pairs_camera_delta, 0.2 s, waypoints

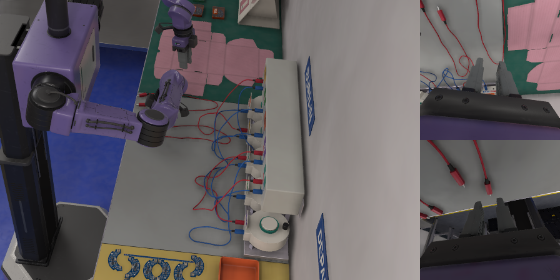R -222 -64 2141, -49 59 64, -12 69 -72, 26. L -88 -280 2183, 4 75 66, 38 -62 68, 27. Base. Camera 2329, 9 -71 -70

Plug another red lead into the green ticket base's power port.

R: position x=+0 y=+0 z=+0 rotation rx=+0.1 ry=-0.3 rz=+0.4 | L: position x=+0 y=+0 z=+0 | base forward=+0 left=+0 turn_left=+0.0
